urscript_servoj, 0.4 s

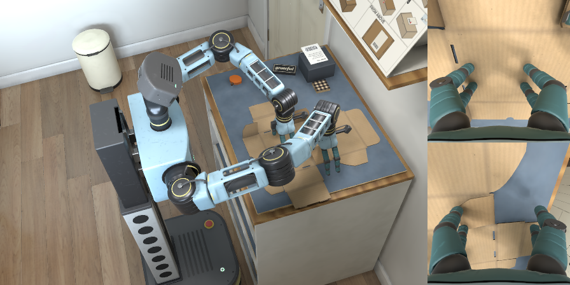R joints 102 9 -114 56 -73 84 -48, 581 -100 51, 0 -14 -99, 2 -99 14, 112, tips 19 -66 131, 19 66 131, -19 66 131, -19 -65 131. L joints 104 18 -111 89 -76 74 -23, 476 39 28, 0 0 -100, 2 -100 0, 79, tips 19 47 131, 19 -48 131, -19 -47 131, -19 48 131. Torso joints 623. Base. Camera 70 -973 1422, 9 61 -78, 96 -26 -10
servoj([1.7815, 0.1559, -1.9927, 0.9801, -1.2781, 1.4690, -0.8311]) # right
rq_move(0) # right
set_thumb([0.019, -0.066, 0.131]) # right
set_index([0.019, 0.066, 0.131]) # right
set_middle([-0.019, 0.066, 0.131]) # right
set_ring([-0.019, -0.065, 0.131]) # right
servoj([1.8192, 0.3215, -1.9450, 1.5609, -1.3243, 1.2871, -0.3951]) # left
rq_move(76) # left
set_thumb([0.019, 0.047, 0.131]) # left
set_index([0.019, -0.048, 0.131]) # left
set_middle([-0.019, -0.047, 0.131]) # left
set_ring([-0.019, 0.048, 0.131]) # left
set_torso([0.623])
set_base([0.000, 0.000, 0.0000])

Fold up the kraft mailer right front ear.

servoj([1.9168, 0.2499, -1.9702, 1.1176, -1.2337, 1.5557, -0.8076]) # right
set_index([0.019, 0.066, 0.132]) # right
set_ring([-0.019, -0.066, 0.131]) # right
servoj([1.8056, 0.3156, -1.9586, 1.5604, -1.3393, 1.2705, -0.3892]) # left
rq_move(77) # left
set_index([0.019, -0.047, 0.131]) # left
set_middle([-0.019, -0.049, 0.132]) # left
set_ring([-0.019, 0.054, 0.131]) # left
set_base([0.000, 0.000, 0.0001])
